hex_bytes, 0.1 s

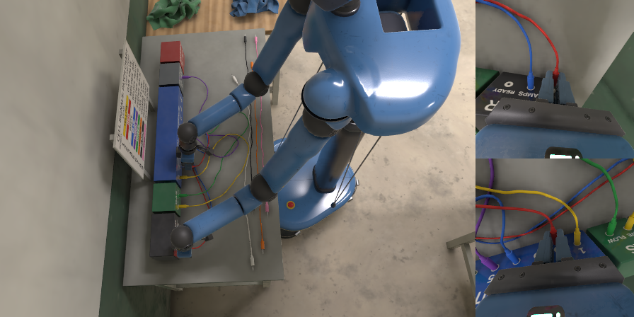R -294 1441 567, -15 97 -19, 3 -19 -98, 12. L -283 1439 228, -11 99 0, 3 0 -100, 12. Base. Camera 2343, -6 92 38, 100 6 0

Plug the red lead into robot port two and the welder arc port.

7CC8037FE800800800FEF7DC7F780E800800800FEB800800800
